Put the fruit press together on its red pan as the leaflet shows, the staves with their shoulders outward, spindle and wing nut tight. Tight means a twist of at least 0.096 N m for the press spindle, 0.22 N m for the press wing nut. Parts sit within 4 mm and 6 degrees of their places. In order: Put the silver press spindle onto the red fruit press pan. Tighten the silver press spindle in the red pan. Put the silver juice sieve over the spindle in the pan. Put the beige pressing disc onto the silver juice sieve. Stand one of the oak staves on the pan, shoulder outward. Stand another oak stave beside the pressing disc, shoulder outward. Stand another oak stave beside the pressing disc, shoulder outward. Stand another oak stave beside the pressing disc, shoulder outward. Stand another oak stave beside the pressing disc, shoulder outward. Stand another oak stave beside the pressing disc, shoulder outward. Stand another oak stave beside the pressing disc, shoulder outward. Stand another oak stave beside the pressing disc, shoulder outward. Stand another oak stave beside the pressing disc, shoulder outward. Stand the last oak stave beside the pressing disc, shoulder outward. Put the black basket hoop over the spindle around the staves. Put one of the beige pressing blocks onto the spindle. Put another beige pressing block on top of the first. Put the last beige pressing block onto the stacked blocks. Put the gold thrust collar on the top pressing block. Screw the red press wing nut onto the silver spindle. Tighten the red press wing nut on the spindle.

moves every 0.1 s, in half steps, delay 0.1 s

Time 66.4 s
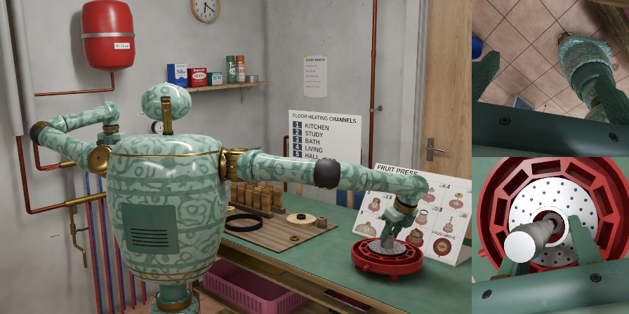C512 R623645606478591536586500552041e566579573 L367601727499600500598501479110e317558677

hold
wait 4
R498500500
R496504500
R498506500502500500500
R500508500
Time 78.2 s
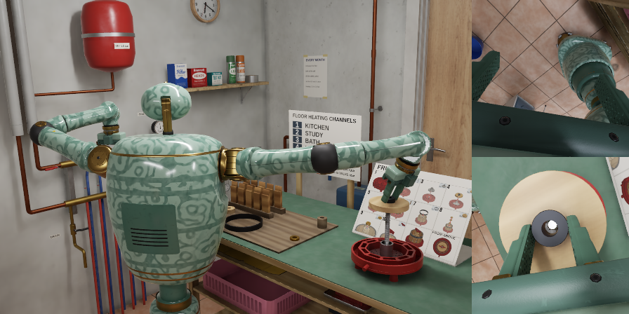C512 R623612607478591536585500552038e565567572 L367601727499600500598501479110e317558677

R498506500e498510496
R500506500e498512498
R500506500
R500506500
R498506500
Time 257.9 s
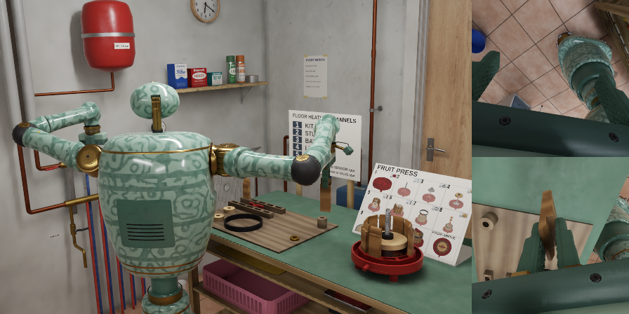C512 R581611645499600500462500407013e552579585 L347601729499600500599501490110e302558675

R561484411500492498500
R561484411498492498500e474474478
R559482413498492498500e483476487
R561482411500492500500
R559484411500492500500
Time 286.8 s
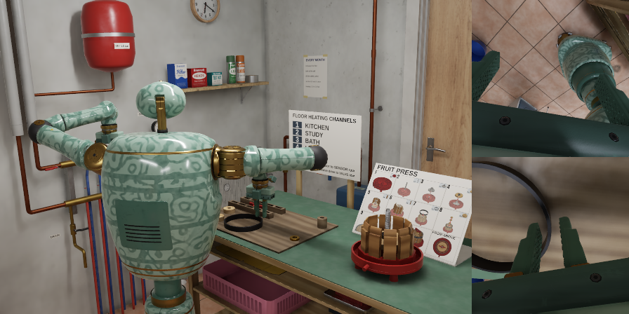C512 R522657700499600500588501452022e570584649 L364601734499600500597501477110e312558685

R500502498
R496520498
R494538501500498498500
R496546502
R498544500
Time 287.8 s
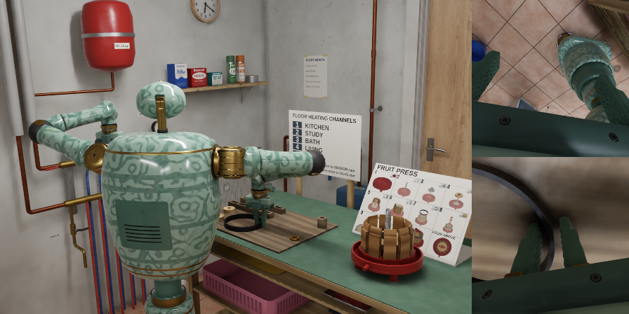C512 R521668701500600500588500453022e569589652 L364601734499600500597501477110e312558685

hold
hold
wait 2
R502494498500502500500
R505474494500504500500
R513450485500506500500
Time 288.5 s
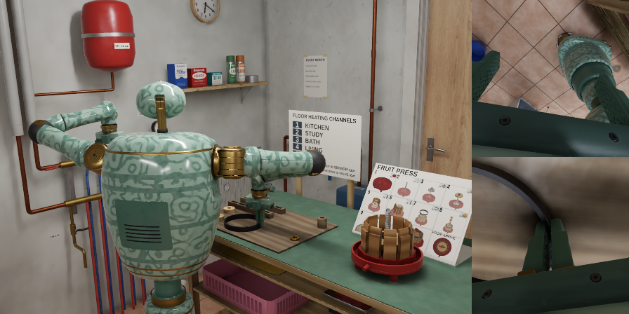C512 R522668700500600500588500453005e569589651 L364601734499600500597501477110e312558685

R533436465500506502500
R553436443500506502500
R564444430502514502500
R568456426502524502500
R572462424500522502500
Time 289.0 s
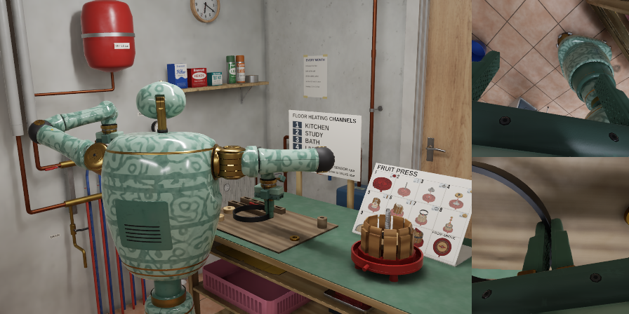C512 R533653689501600500584500446005e574582632 L364601734499600500597501477110e312558685

R572464424498516502500
R572464422500516502500
R572464422500516500500
R572464422500514500500e467506392
R572466422500514502500e460510401
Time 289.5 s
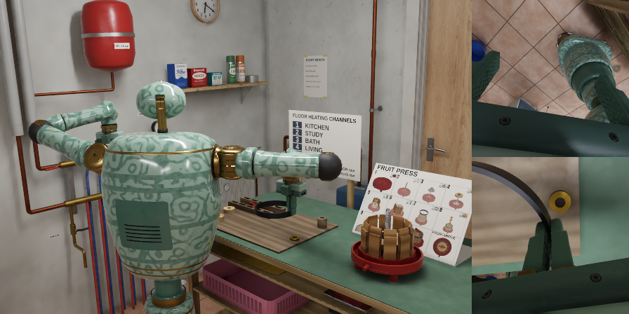C512 R552644668500600500574500433005e571580599 L364601734499600500597501477110e312558685

R572466424502516502500
R570466424502516500500
R572466422500514500500
R572464424500514500500
R572464422500516500500e464492457
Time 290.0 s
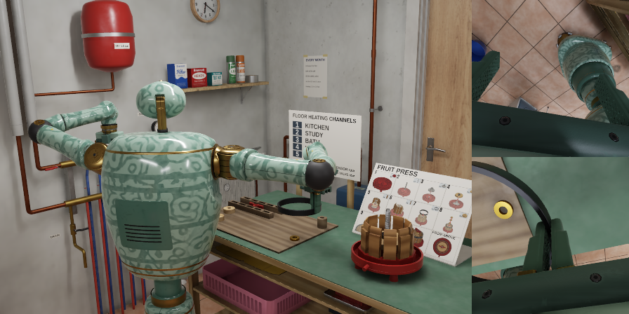C512 R572635647500600500565500424005e560580576 L364601734499600500597501477110e312558685

R572464424502516500500
R572464424502514502500
R572464422500514502500
R572464422500514500500e485482485
R572464424502514498500
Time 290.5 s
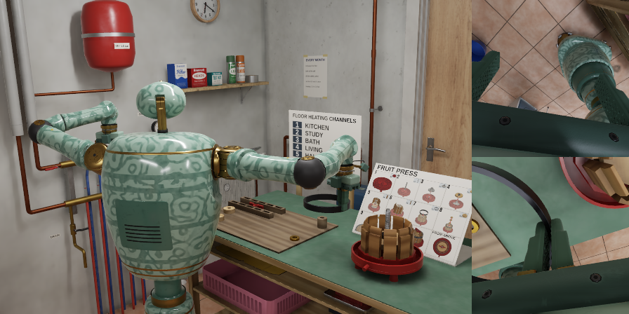C512 R592626626499600500554500416005e552575567 L364601734499600500597501477110e312558685

R572464424502516500500
R572464424502516500500
R572464424500514500500
R572464422500516500500e514482519
R570470426502518498500
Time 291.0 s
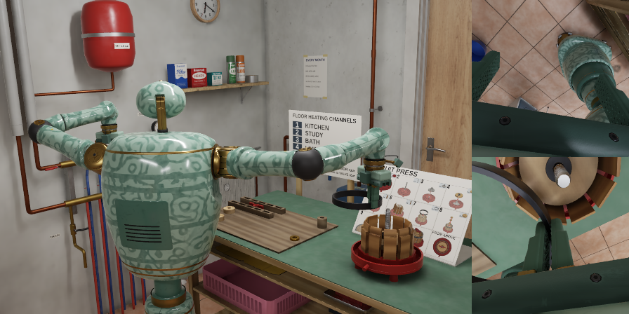C512 R612617605499600500542500409005e552569568 L364601734499600500597501477110e312558685

R568476428502518498500
R555492441500514498500
R537506459500508498500
R518506478
R505500492
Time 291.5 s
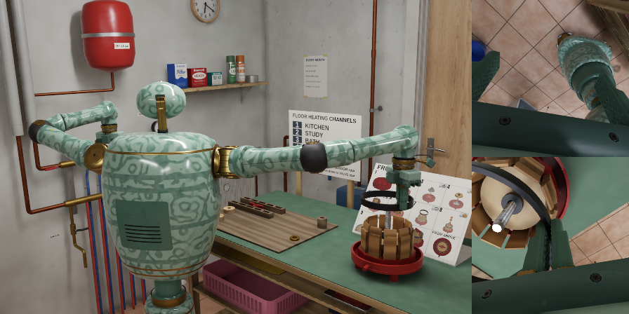C512 R628614589500600500529500404005e558567575 L364601734499600500597501477110e312558685

hold
hold
R498534502498500498500
R498564502496500494500
R498546500498500496500
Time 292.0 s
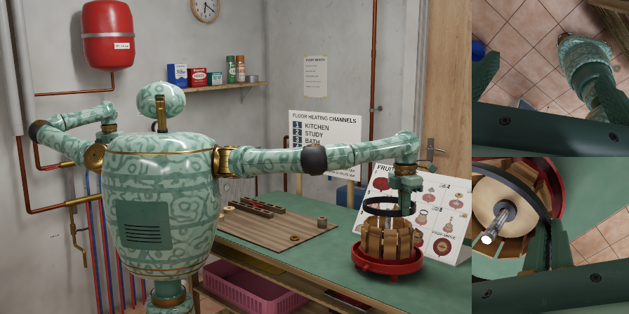C512 R629620588502600497529496404005e558568575 L364601734499600500597501477110e312558685

R496510500
hold
hold
hold
hold
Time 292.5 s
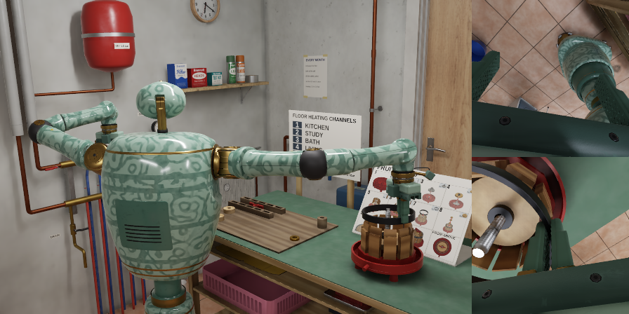C512 R629624588503600496529495404005e557571573 L364601734499600500597501477110e312558685

R498500498
R498504498500500500500
R498506500
R498506500
R498506500e500512498
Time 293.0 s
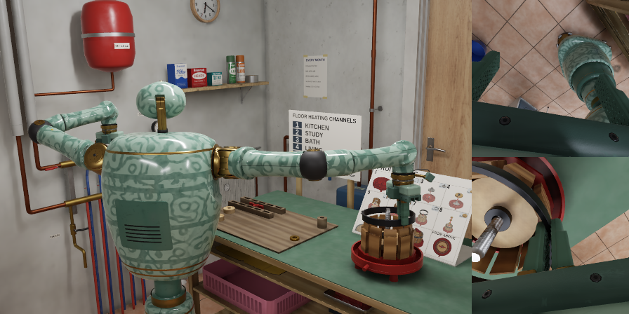C512 R629626588503600495529494404005e557572573 L364601734499600500597501477110e312558685

R498506500
R498506502
R498506502
R498506500
R498508500
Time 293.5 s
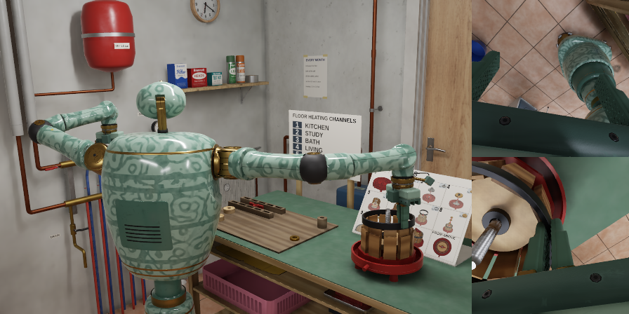C512 R629629588503600495529494404005e557574572 L364601734499600500597501477110e312558685

R500508500
R500506500
R498504500
R500496500
hold
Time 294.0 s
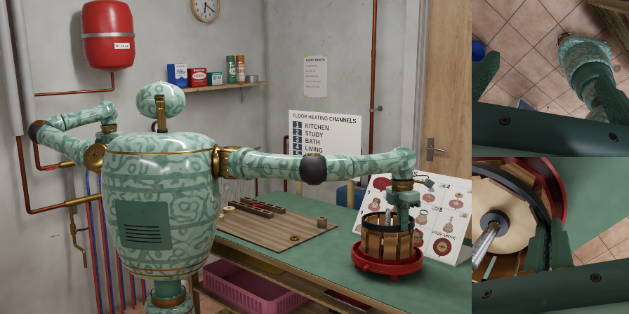C512 R628630588503600495529494404005e557575573 L363601734499600500597501477110e312558685

hold
hold
hold
hold
R498500500500500500517
hold
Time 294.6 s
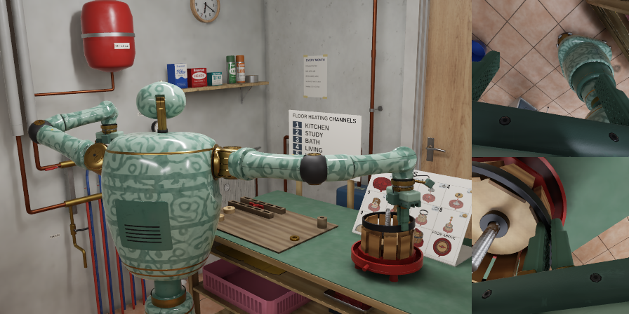C512 R629630588503600495529494404005e557575573 L364601734499600500597501477110e312558685

hold
hold
hold
hold
R498474502500496500500
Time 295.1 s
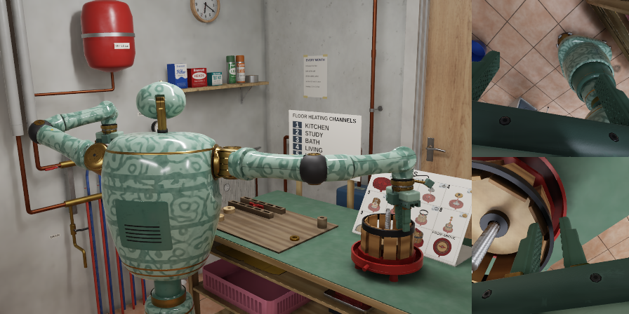C512 R629630588503600495529494404022e557575573 L364601734499600500597501477110e312558685

R493448507500492500540
R478436526500490500540
R462434547502486500540
R449452564502480500514e483480483
R440478573500476502500e485494485
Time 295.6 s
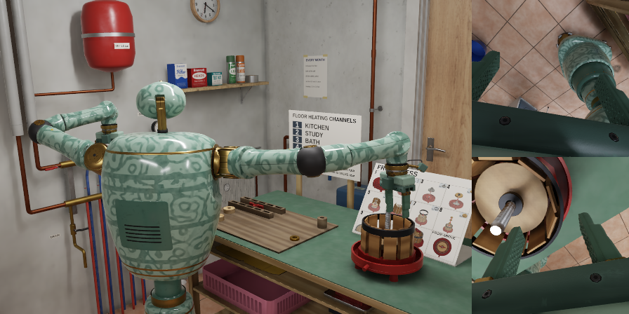C512 R624617593504600495537494407063e554568571 L364601734499600500597501477110e312558685

R436498580500474502500e489504487
R436510580502476502500e495510492
R435518582502478502500e500512498
R434524580502482502500e506518503
R434524580502484504500e513520509
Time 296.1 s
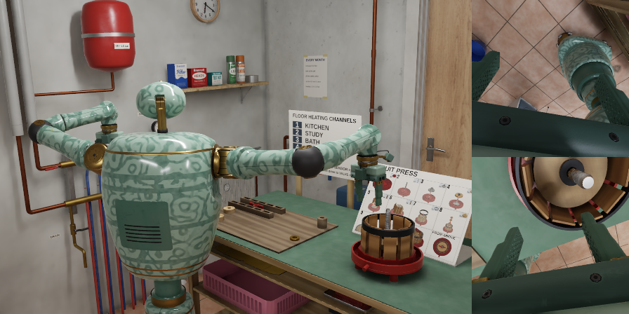C512 R607617615505600496557494418068e551568568 L364601734499600500597501477110e312558685

R434524578500482504500e517518515
R430524578500482502500e520518518
R430524578502484502500e522518522
R428524578502482502500e527516530
R428524574502484502500e529516536
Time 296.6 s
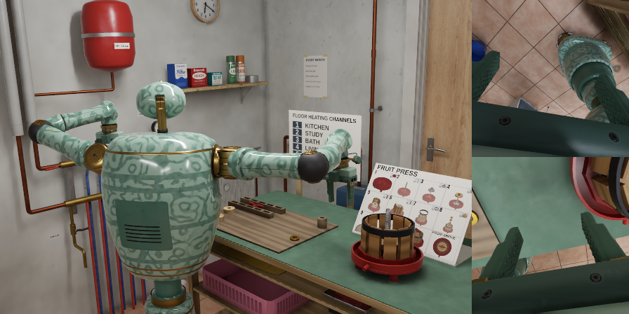C512 R588624636504600498570495428068e556573572 L364601734499600500597501477110e312558685

R428524574502484502500e532516541
R428524572502482502500e535516553
R426524572500482502500
R424522571500484502500
R424524571502484502500
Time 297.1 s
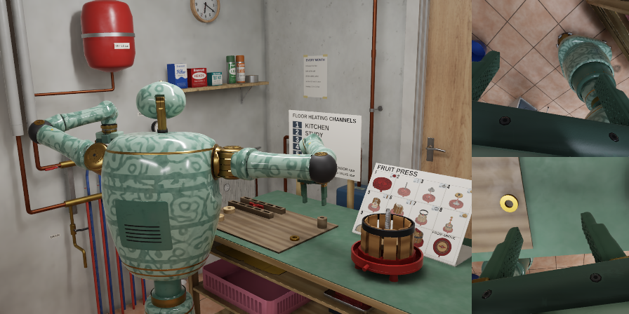C512 R568630656504600498580496441068e565577585 L364601734499600500597501477110e312558685

R424524571502482502500
R424524569502482502500
R420524569502482502500
R419524567500484502500
R419524567500484502500
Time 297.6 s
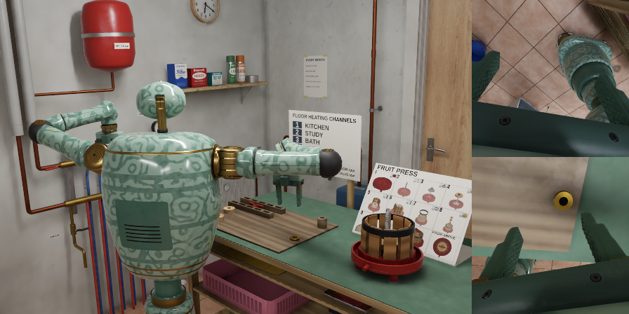C512 R547637675503600499589497454068e574579609 L364601734499600500597501477110e312558685

R421524567502482502500
R417524567502482502500e491514611
R417522565502484502500
R419522563502484500500
R417524563500482502500
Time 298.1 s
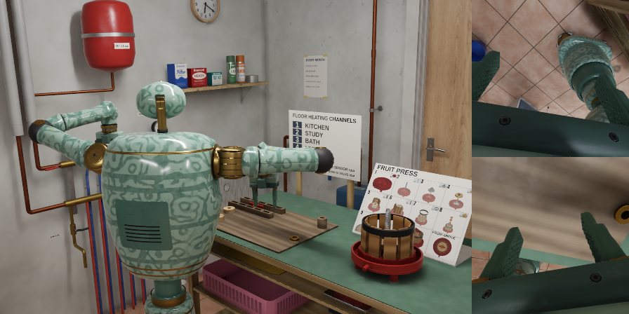C512 R524644693502600500595498469068e573584641 L364601734499600500597501477110e312558685

R419524563500482502500
R417524563502482502500
R417522561502484502500
R417522559502484502500
R415524561502482502500
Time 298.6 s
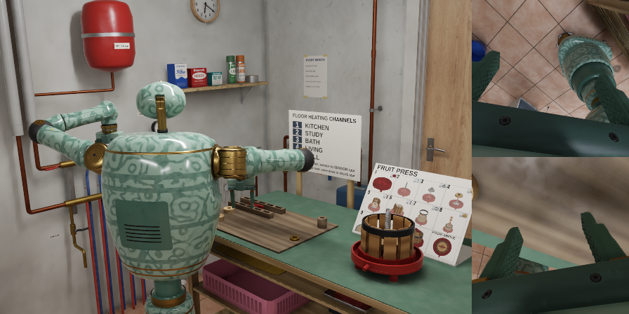C512 R502650710501600499599499485068e559590668 L364601734499600500597501477110e312558685

R417524561500482500500
R421522557500484500500
R432518548502488502500
R451512534502490502500
R474506520
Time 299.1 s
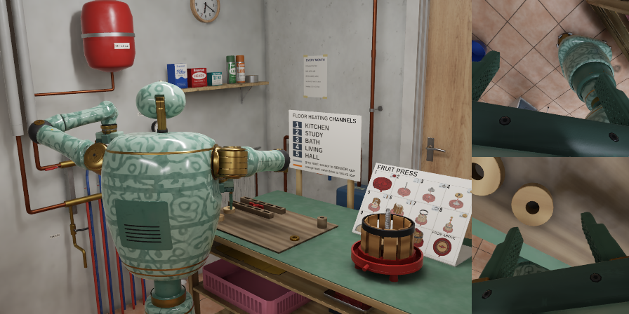C512 R480657725501600499600499500068e539594686 L363601734499600500597501477110e312558685

hold
hold
hold
R504520502502500500500
R504540504
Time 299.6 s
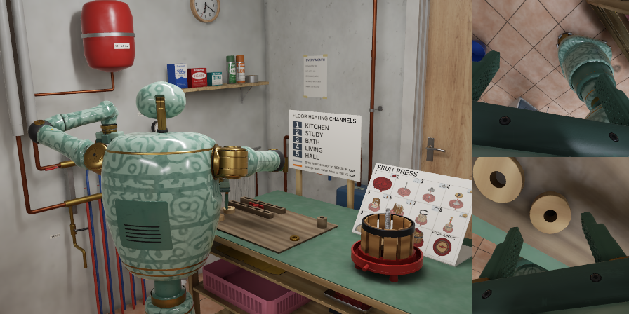C512 R477658728500600500600500503068e536594688 L364601734499600500597501477110e312558685

R502546502
R500540500
R500524500
hold
hold
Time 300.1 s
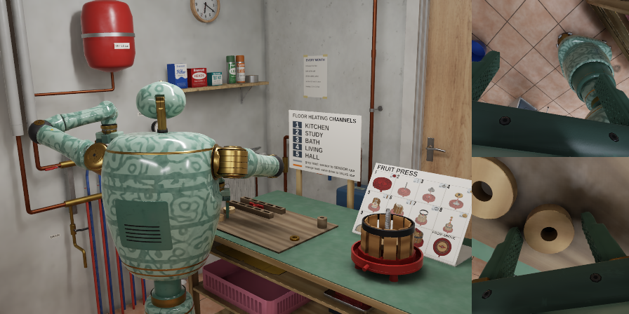C512 R477668729500600500600500503068e535600687 L364601734499600500597501477110e312558685

R500498498502500500460
R500500498502500500460
R500500500500500500460
R502500500498500500490
R502500500500500500490
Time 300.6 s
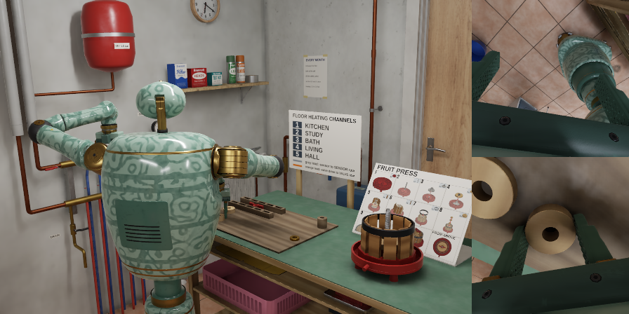C512 R477668729500600501600500503053e535600687 L364601734499600500597501477110e312558685

R500500500500500500490
R502496498
R509478491
R522460480
R547454462
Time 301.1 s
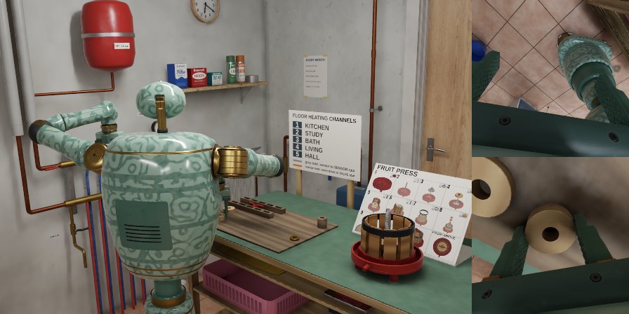C512 R478666728500600500600500503053e536599687 L364601734499600500597501477110e312558685

R566458444500500500500
R577464435
R579470433
R579472433
R579472435
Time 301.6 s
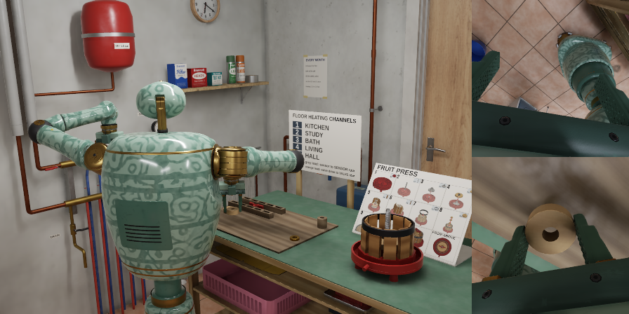C512 R495655713500600501600500503053e555592673 L364601734499600500597501477110e312558685

R581472435
R581474433
R579474433
R580472431
R581472433
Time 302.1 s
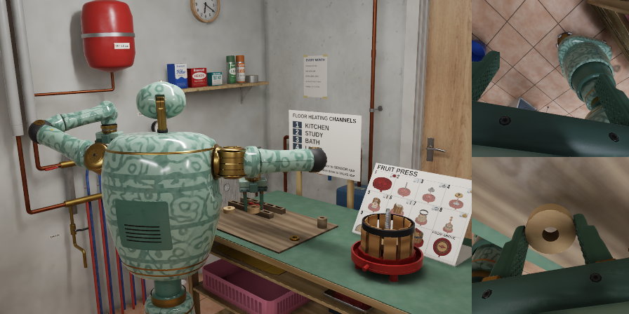C512 R517648695500600501600500503053e571585647 L364601734499600500597501477110e312558685

R581472433
R580472431
R580472431
R581472433
R581472433
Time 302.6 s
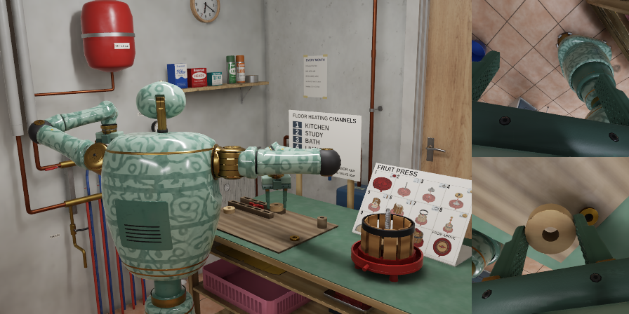C512 R539640677500600501600500503053e574580614 L364601734499600500597501477110e312558685

R581472433
R581474433e467496413
R580474431e463496421
R579472433e464496433
R579472433
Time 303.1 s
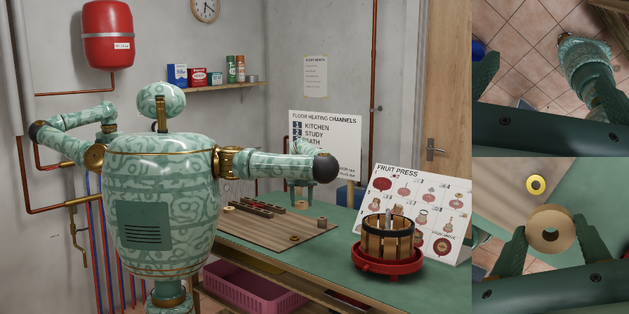C512 R561633659499600501600501503053e566578586 L364601734499600500597501477110e312558685

R580472431
R580472431
R581472433e475486470
R581472433498500498500e480486478
R579472433e485480485
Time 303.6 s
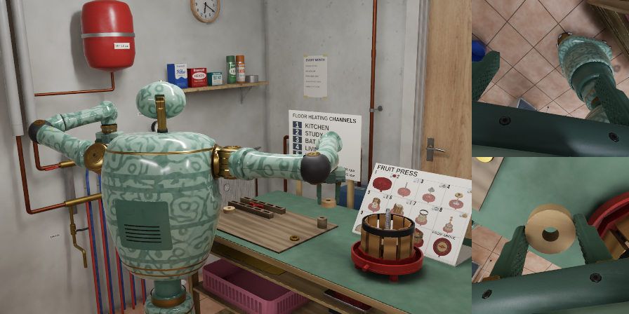C512 R582625641499600502600500503053e557575573 L364601734499600500597501477110e312558685

R581472433e489478491
R579472433e494478497
R578474431e498478502
R579474433e505478510
R581476433e511480517
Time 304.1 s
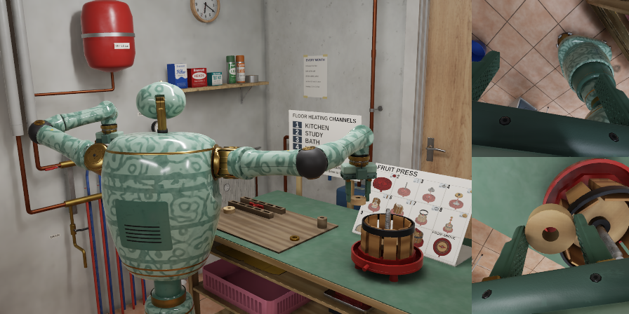C512 R604617623500600501600500503053e554569571 L364601734499600500597501477110e312558685

R579482435e516484523
R562500449e518498521
R543514464
R522512480
R505504494498500500500
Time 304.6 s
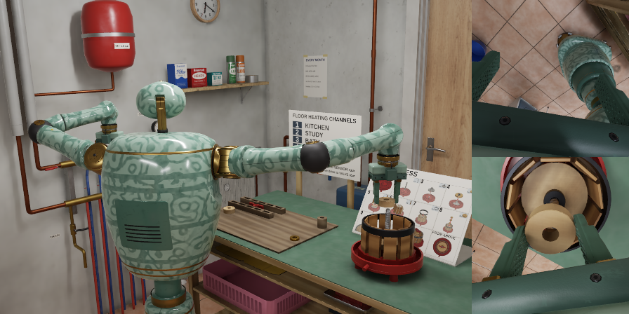C512 R622615608500600501600500503053e558567575 L364601734499600500597501477110e312558685

hold
R500498500
hold
R500504500502500500500
R498508502504500500500
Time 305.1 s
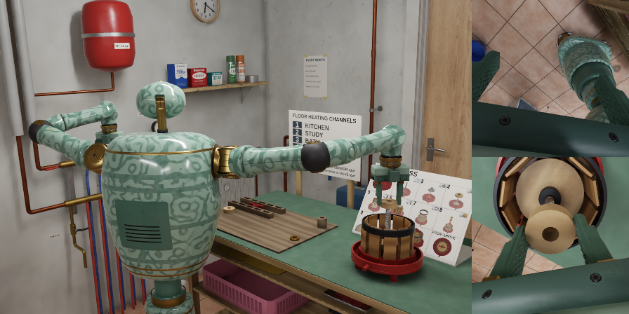C512 R623616607500600500600500503053e558566576 L364601734499600500597501477110e312558685

R498508502
R500508500
R500510500
R500510500
R500508500
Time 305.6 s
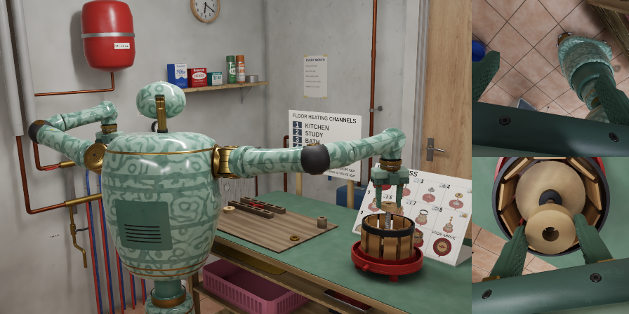C512 R623619607500600502600500503053e558568575 L364601734499600500597501477110e312558685

R500508500
hold
hold
hold
R500532500
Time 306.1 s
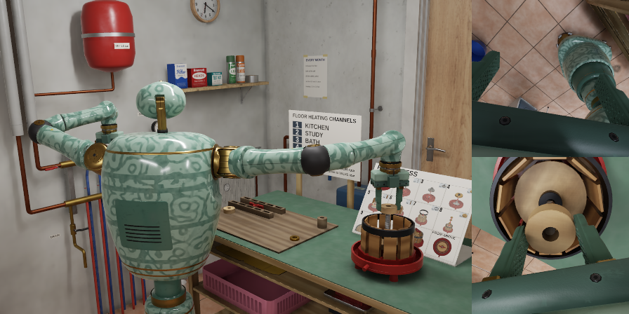C512 R623620607500600502600500503053e558569575 L364601734499600500597501477110e312558685

R500564500
R500576500
R500572500e502536498
R500550500
R500530500
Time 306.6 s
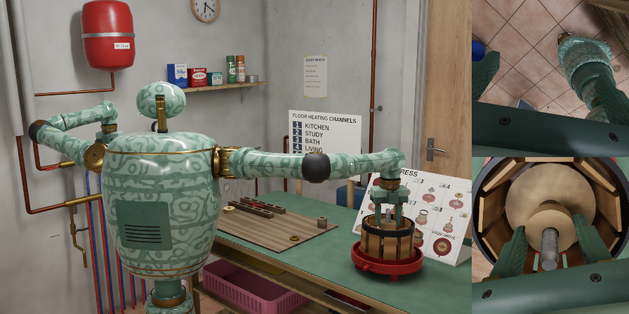C512 R623636607500600502600500503053e558575574 L364601734499600500597501477110e312558685

R500514500
hold
hold
R500500500
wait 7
R500500500500500500515
hold
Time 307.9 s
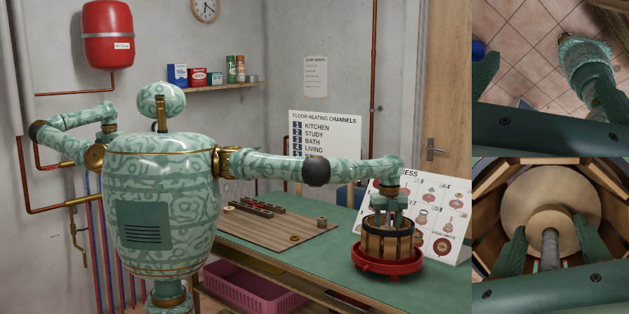C512 R623640607500600502600500503053e559577575 L364601734499600500597501477110e312558685

hold
hold
R500494500
R500480500
R500462498
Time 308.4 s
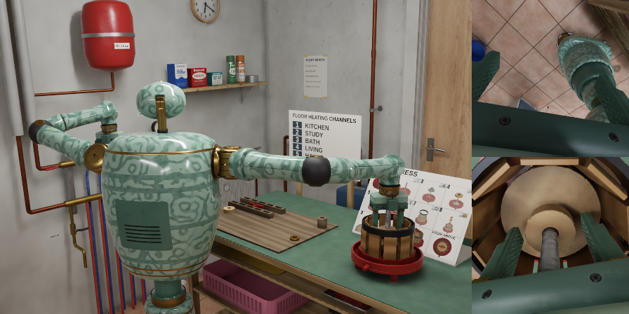C512 R623639608500600502600500503068e559577575 L364601734499600500597501477110e312558685

R498444500500502500500
R494430504500504500500
R480420522500508500500e494472497
R463424541500512500500e492476495
R447448557500512500500e491486493
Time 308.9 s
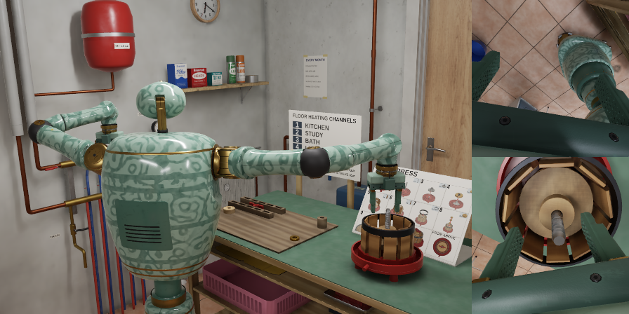C512 R620621611501600502600499498068e557570574 L364601734499600500597501477110e312558685

R436474570500514502500e496500494
R432496576500520502500
R430510578500526502500
R430520578500524502500
R428524578500518500500e515526515
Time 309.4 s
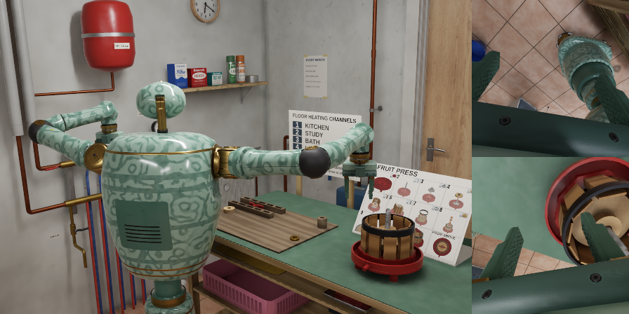C512 R602617630501600501598499480068e557570573 L364601734499600500597501477110e312558685

R426524578502516500500e520528522
R428524578502516502500e525524532
R428526578500514502500e530522542
R428526578500514502500
R428524578502514502500
